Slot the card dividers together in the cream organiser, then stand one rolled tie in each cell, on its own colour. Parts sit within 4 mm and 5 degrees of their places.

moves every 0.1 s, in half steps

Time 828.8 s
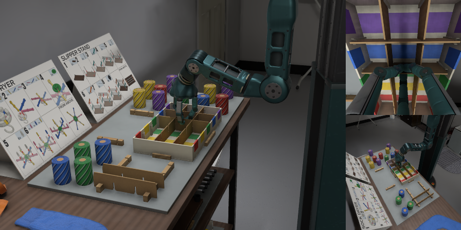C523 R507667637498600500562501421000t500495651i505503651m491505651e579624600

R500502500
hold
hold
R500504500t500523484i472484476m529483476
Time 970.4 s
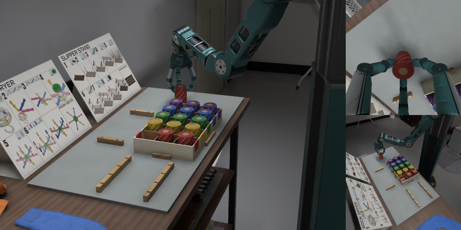C523 R506659708500600500516500401047t500468652i527516653m473516652e548617639

R494432478500496500500t500510497i487492495m513492495
R489420457500492500500
R482428433500488500500i488493495
R477444413498486499500
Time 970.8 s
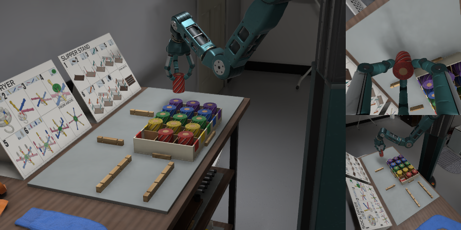C523 R503644699500600501522501402044t500470652i526515652m474515652e546617637

R472464403498484499500
R470478396498484499500
R471488394498482499500
R472490393498482499500
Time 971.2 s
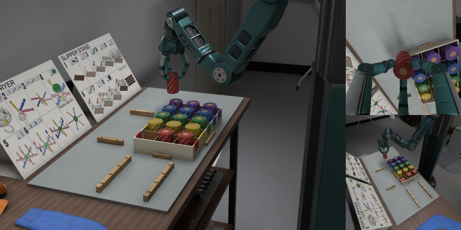C523 R497638677500600501534501406042t500470652i525514651m474515652e544620627

R472490393498482499500
R469490393497482500500
R470492396497482500500
R471492394500482500500
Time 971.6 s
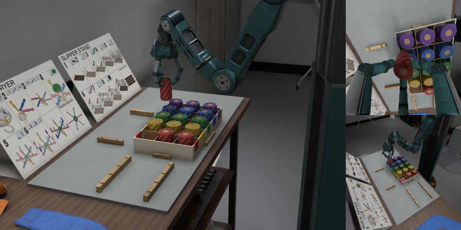C523 R491636654500600500546500411041t500471652i524514651m474515651e543623617

R471490394500482500500i490495496
R469490393498484499500
R469490393498484499500
R471494394497482500500
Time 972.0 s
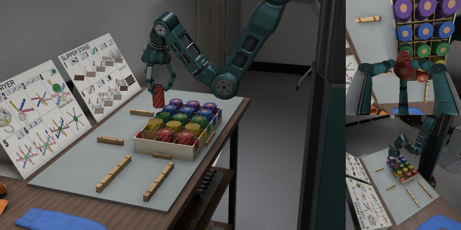C523 R484634631500600501557501418041t500471652i524514651m475515651e540623607

R471500394497482500500t500507497i491496497
R471508397500482500500
R475528409500484500500
R479544430497488500500
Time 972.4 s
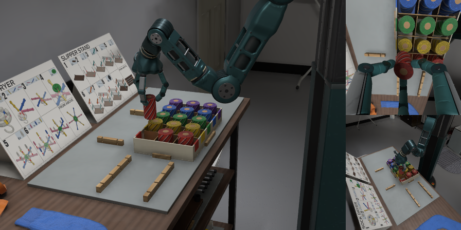C523 R478636609500600501568501426041t500471651i524514651m475515651e539622598

R489546457
R496538482499498502500
R500522497
hold
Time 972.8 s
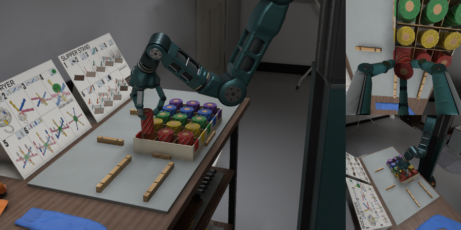C523 R476644603500600500570500428040t500471651i524514651m475515651e543624597

hold
hold
R498520499t500504499i494498499m508494497
R498542499t500503499i496499499m506496498
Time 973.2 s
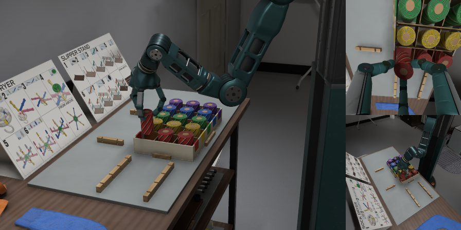C523 R476646603500600500570500428041t500471651i524514651m475515651e544624597

R500556500t500502499i497500499m504496498
R500560500t500501500i498500500m503497499
R500550500i499500500m502497499
R500530500t500501500i499500500m502498499
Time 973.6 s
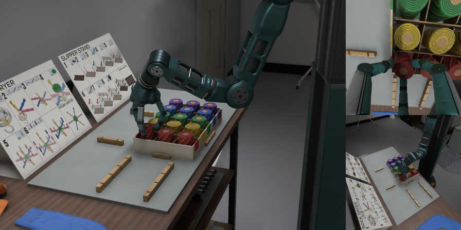C523 R476657603500600500570500428043t500470652i525515652m475515651e549626598

R500514500m501499500
Rt500500499i500500499m499500500
Rt500499500
Rt500498500i501501500m499501500
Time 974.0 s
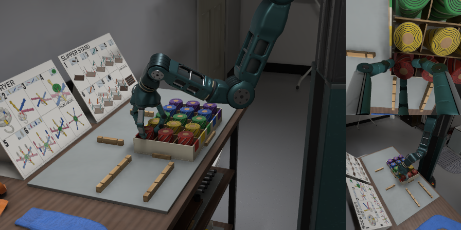C523 R476660603500600500570500428045t500469652i526515652m473515652e549627598

Rt500498500i502501500m498501500
Rt500495500i505503500m495503500
Ri505503500
hold
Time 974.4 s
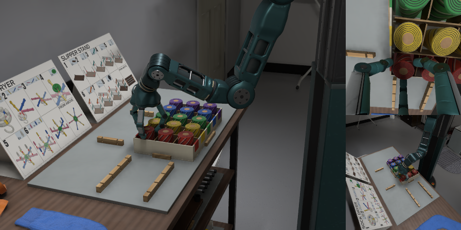C523 R476660603500600500570500428054t500464652i530517652m470518652e549627598

Rt500498501i503501501m498501501
hold
hold
R500480500
R501458498
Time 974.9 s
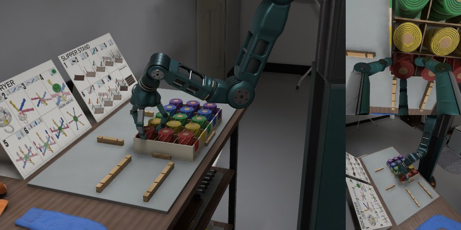C523 R476658603500600500570500428059t500462653i533519653m467519653e549626598

R510438500
R522426501
R540428500
R553440499
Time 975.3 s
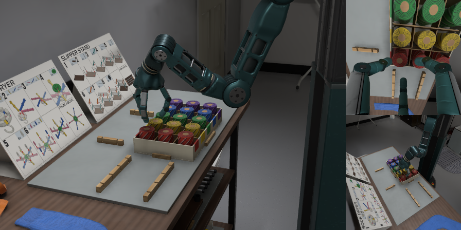C523 R481644603499600500570501428059t500462653i533519653m467519653e546625597

R548460498
R533476499
R517490500
hold
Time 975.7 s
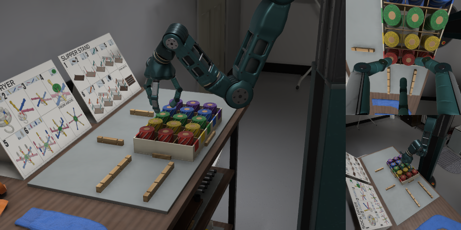C523 R489637603499600500570501428059t500462653i533519653m467519653e548626597

R500500500
hold
hold
hold
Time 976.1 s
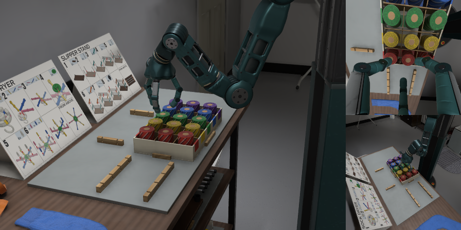C523 R489637603500600500570500428059t500462653i533519653m467519653e548626597

hold
hold
hold
hold
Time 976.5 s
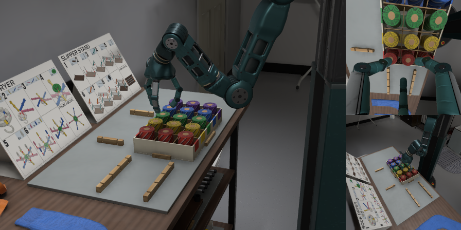C523 R489637603500600500570500428059t500462653i533519653m467519653e548626597

hold
hold
hold
hold
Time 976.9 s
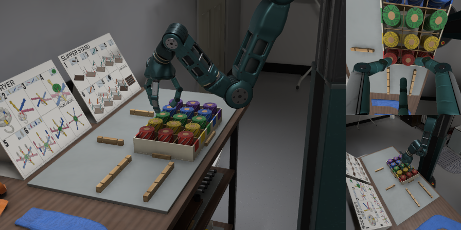C523 R489637603500600500570500428059t500462653i533519653m467519653e548626597

done
